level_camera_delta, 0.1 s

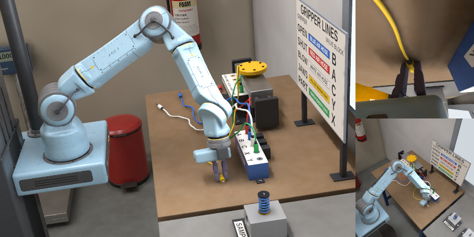R 39 854 1368, 3 97 -25, 98 1 18, 13. Camera 870, -5 43 90, 99 11 0

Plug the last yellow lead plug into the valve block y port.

R500496500504504496487
